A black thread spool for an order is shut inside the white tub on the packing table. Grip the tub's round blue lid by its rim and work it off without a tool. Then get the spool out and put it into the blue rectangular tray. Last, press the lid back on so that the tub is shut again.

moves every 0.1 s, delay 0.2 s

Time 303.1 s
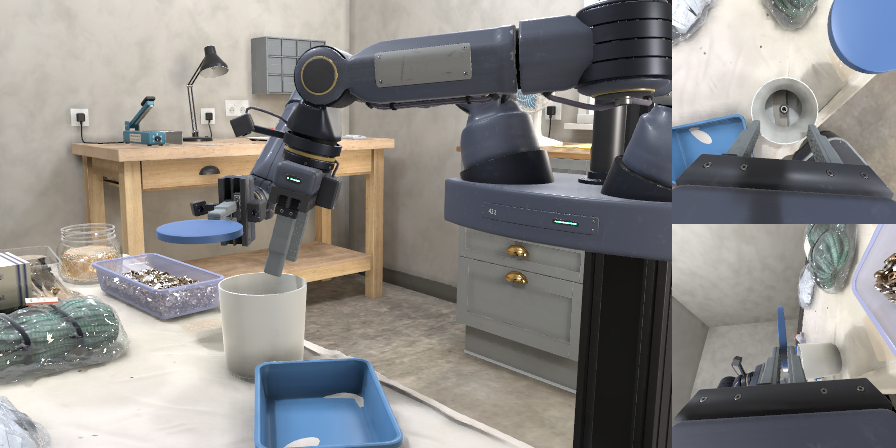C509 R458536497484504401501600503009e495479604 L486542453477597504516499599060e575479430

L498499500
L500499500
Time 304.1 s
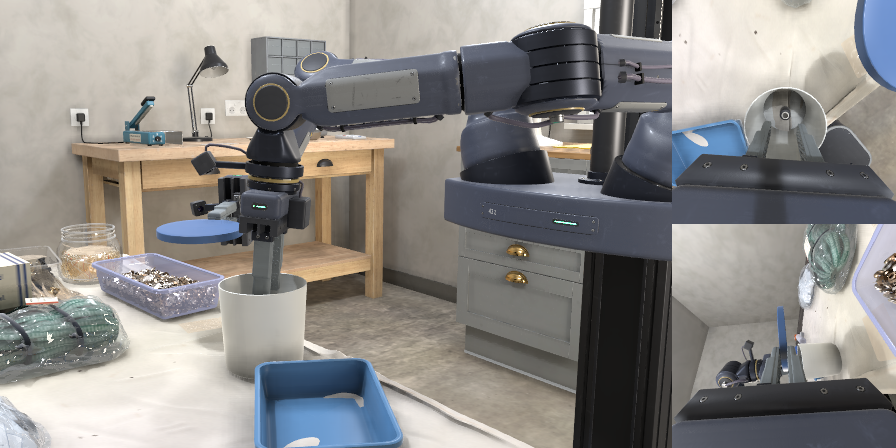C509 R458536497484504401501600504009e495479604 L482553454491600501516500599036e564485443

L499521500
L500515500
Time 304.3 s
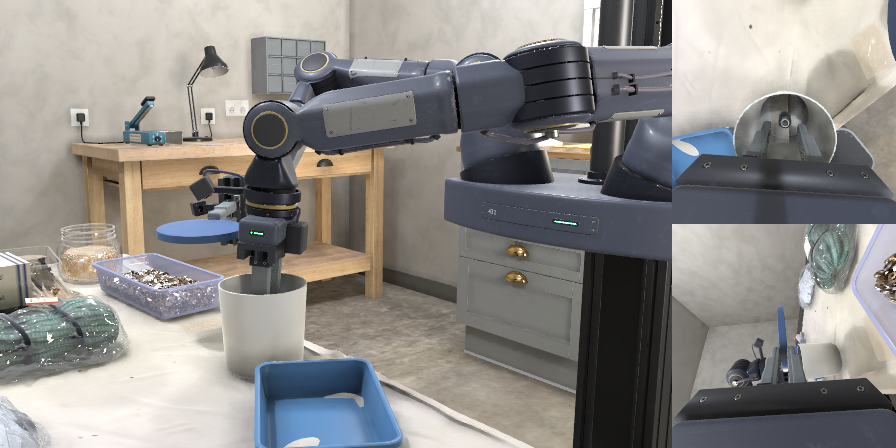C509 R458536497484504401501600503009e495479604 L481560454492600501516500599036e563489444

L501507500
L501501500
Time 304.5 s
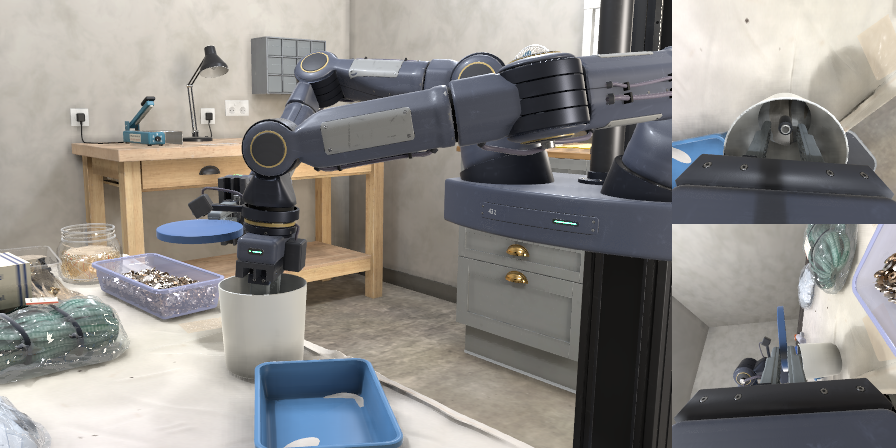C509 R458536497484504401501600503009e495479604 L481565454492600501516500599036e563492446

hold
L501499500500500500474
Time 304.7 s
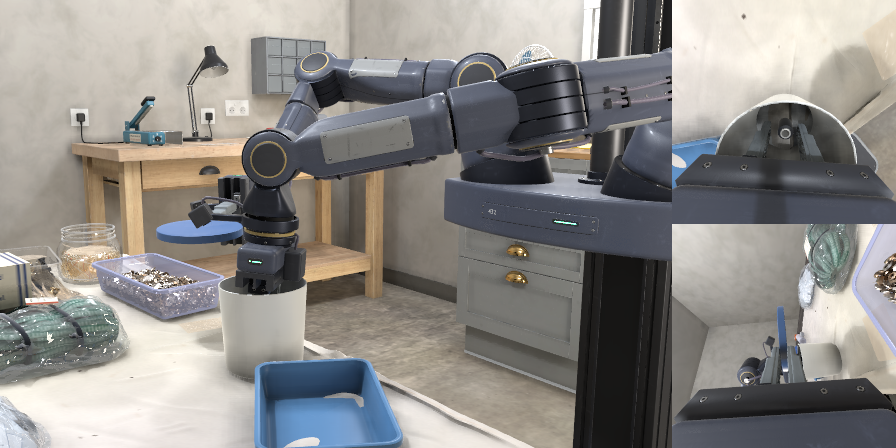C509 R458536497484504401501600503009e495479604 L481567454492600501516500599036e562493446

hold
hold
hold
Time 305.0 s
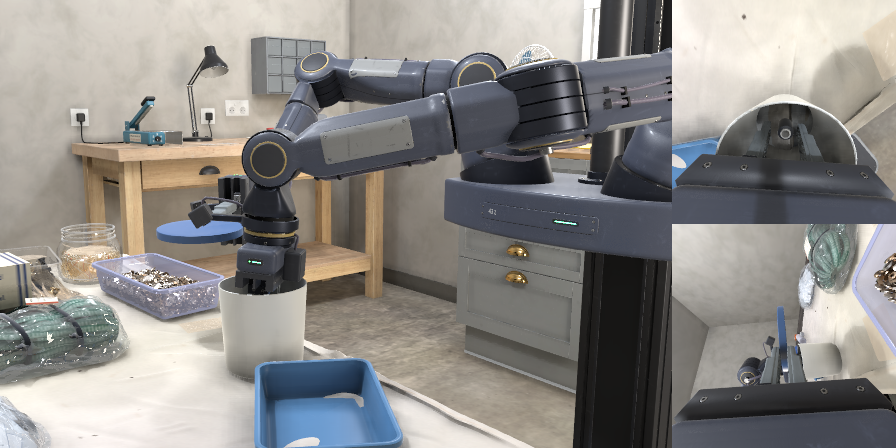C509 R458536497484504401501600503009e495479604 L480567454492600501516500599036e562493447

L502499500
hold
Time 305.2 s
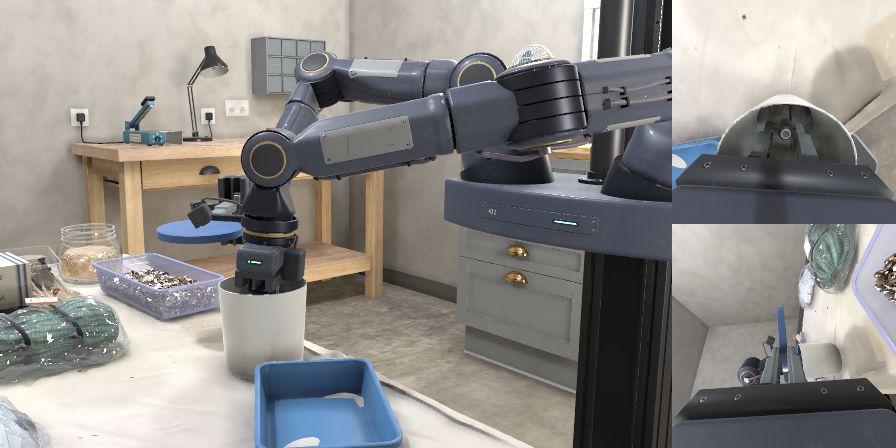C509 R458536497484504401501600503009e495479604 L480567454492600501516500599022e562493447

hold
hold
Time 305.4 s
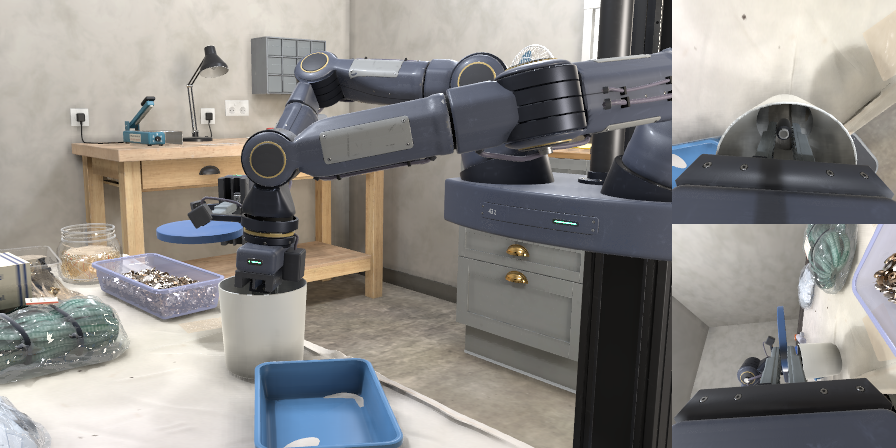C509 R458536497484504401501600503009e495479604 L480567454492600501516500599020e562493447

L502487500
L503473500
